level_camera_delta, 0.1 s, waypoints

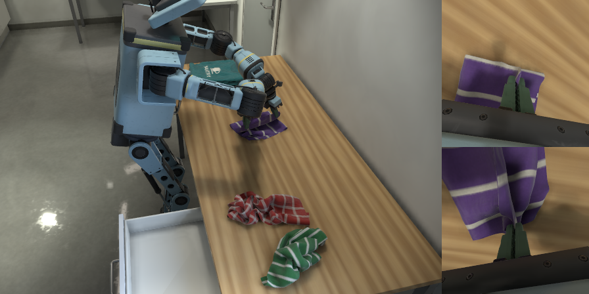R 126 1051 1428, 1 100 0, 54 0 -84, 3. L 281 1049 1527, 34 94 11, 52 -9 -85, 3. Base. Camera 1893, 0 64 77, 100 0 0

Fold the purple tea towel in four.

R514518477501500500497 L514518479496500505499 B500500500
